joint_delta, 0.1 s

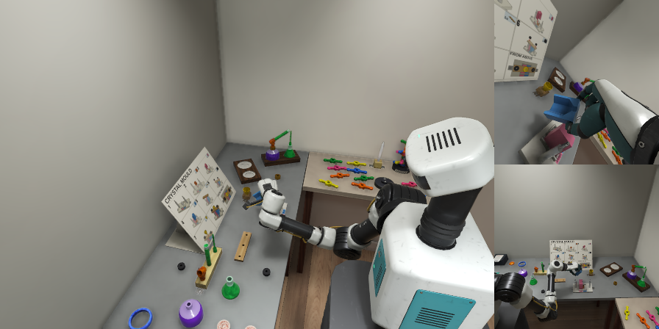R joints 11 19 100 -42 -84 55, 450 -488 146, 6 -49 -87, 44 -77 47, 31, tips 15 15 124, 15 78 126, 6 45 63, -10 43 56, -22 42 51. Torso joints 361. Base. Camera 243 462 974, 24 -79 -56, -96 -27 -3

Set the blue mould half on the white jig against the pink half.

R471540541545522368485t501514498i501486498m500500501r500500500l500500500 B500500500
